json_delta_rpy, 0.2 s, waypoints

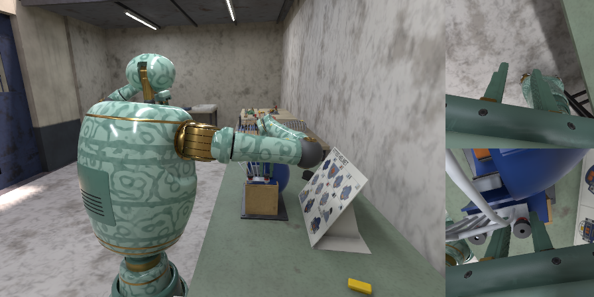R 461 -257 945, 0 0 -100, 50 -87 0, 28. L 467 355 1169, 25 -3 -97, -12 -99 0, 33. Base. Camera -455 -714 1327, 77 58 -26, 59 -80 -2

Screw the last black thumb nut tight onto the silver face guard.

{"right": {"position": {"x": -20.6, "y": -8.1, "z": 0.7}, "rotation": {"roll": 0.0, "pitch": -0.1, "yaw": -0.1}}, "left": {"position": {"x": -1.1, "y": -0.1, "z": 0.6}, "rotation": {"roll": 0.0, "pitch": -0.1, "yaw": 0.0}}, "base": {"forward": 0.2, "left": -0.2, "turn_left": 0.0}}
